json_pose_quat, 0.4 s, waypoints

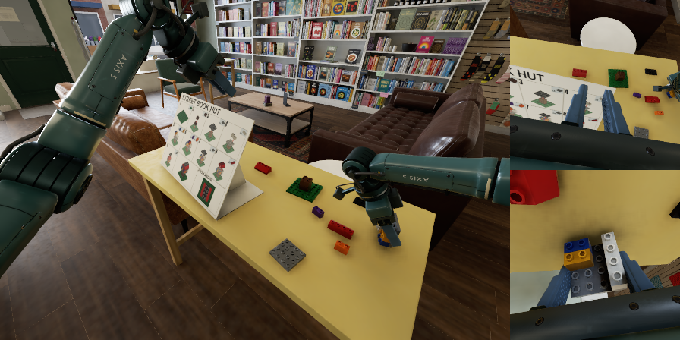R 483 -339 36, -21 -54 -81, 94 -35 -1, 63. L 641 84 341, 50 -50 -71, -72 -70 -1, 22. Base. Camera 118 2 453, 84 2 -55, 3 -100 0
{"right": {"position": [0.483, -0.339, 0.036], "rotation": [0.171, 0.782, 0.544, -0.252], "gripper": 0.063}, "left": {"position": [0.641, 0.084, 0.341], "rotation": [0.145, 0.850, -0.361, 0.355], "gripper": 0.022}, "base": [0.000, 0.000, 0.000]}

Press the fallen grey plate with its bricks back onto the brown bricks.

{"right": {"position": [0.495, -0.329, 0.073], "rotation": [0.113, 0.813, 0.544, -0.173], "gripper": 0.059}, "left": {"position": [0.640, 0.085, 0.341]}}
